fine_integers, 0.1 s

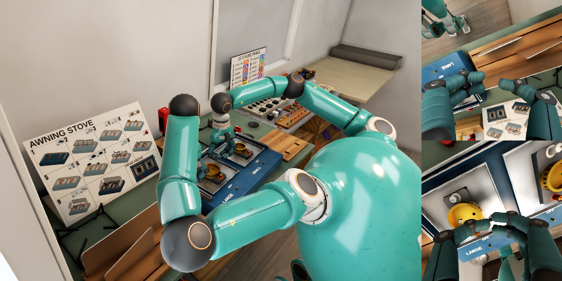R 455 131 124, -1 -9 -100, -16 -98 9, 1, tips 0 -11 130, 12 8 131, -12 7 130. L 331 391 224, 0 0 -100, 25 97 0, 20, tips 0 19 129, 12 -18 131, -12 -18 131. Base. Camera -137 725 752, 62 -56 -55, -64 -76 5
45486,13118,12424,30386,-2447,35,123,0,-1087,12956,1151,776,13061,-1152,714,13038,33067,39143,22429,4001,31150,-20,2041,0,1919,12935,1152,-1839,13069,-1151,-1823,13077,0,0,0

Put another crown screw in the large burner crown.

44991,15560,11306,30410,-1274,193,0,0,-1020,12886,1151,690,13000,-1151,702,13044,33060,39129,22434,4000,31147,-34,2051,0,1898,12938,1151,-1850,13062,-1151,-1865,13124,-4,-2,0
